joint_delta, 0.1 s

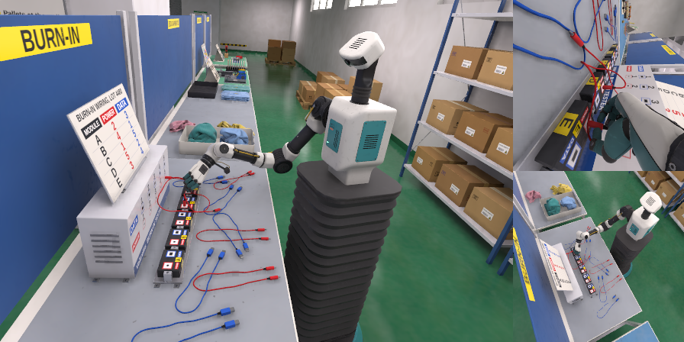R joints 18 22 92 52 -61 -93, 588 -301 905, 69 -18 -70, 25 97 0, 3, tips 17 33 107, 18 59 108, 6 43 74, -10 40 66, -21 39 59. Torso joints 402. Base. Camera 712 934 1619, -31 -84 -44, -95 31 8

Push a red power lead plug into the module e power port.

R501500498502500499497t500503500i501494500m500500500r500500500l500500499 B500500500
